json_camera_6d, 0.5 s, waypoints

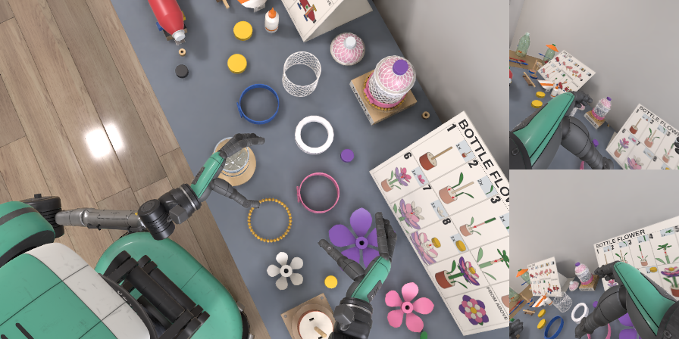R 186 119 1085, -33 -74 59, 91 -42 -1, 96, tips 15 -12 123, 21 106 124, 4 106 125, -13 107 122, -28 104 102. L 7 6 1148, 96 6 28, -6 100 -1, 96, tips 15 17 119, 21 -111 120, 4 -113 121, -13 -115 117, -28 -112 96. Base. Camera 1370, 0 -19 -98
{"right": {"position": [0.186, 0.119, 1.085], "rotation": [-0.247, -0.531, -0.811, 0.910, -0.415, -0.005], "gripper": 0.096, "thumb": [0.015, -0.012, 0.123], "index": [0.021, 0.106, 0.124], "middle": [0.004, 0.106, 0.125], "ring": [-0.013, 0.107, 0.122], "little": [-0.028, 0.104, 0.102]}, "left": {"position": [0.007, 0.006, 1.148], "rotation": [0.282, 0.004, -0.959, -0.063, 0.998, -0.015], "gripper": 0.096, "thumb": [0.015, 0.017, 0.119], "index": [0.021, -0.111, 0.120], "middle": [0.004, -0.113, 0.121], "ring": [-0.013, -0.115, 0.117], "little": [-0.028, -0.112, 0.096]}, "base": [0.000, 0.000, 0.000]}

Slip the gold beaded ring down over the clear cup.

{"right": {"position": [0.185, 0.130, 1.145], "rotation": [-0.351, -0.633, -0.690, 0.859, -0.510, 0.031], "gripper": 0.096, "thumb": [0.015, -0.012, 0.123], "index": [0.021, 0.106, 0.124], "middle": [0.004, 0.106, 0.125], "ring": [-0.013, 0.107, 0.122], "little": [-0.028, 0.104, 0.102]}, "left": {"position": [0.026, 0.080, 1.234], "rotation": [0.433, 0.115, -0.894, -0.218, 0.976, 0.020], "gripper": 0.096, "thumb": [0.015, 0.020, 0.118], "index": [0.021, -0.114, 0.119], "middle": [0.004, -0.114, 0.120], "ring": [-0.013, -0.117, 0.116], "little": [-0.028, -0.112, 0.096]}, "base": [0.000, 0.000, 0.000]}
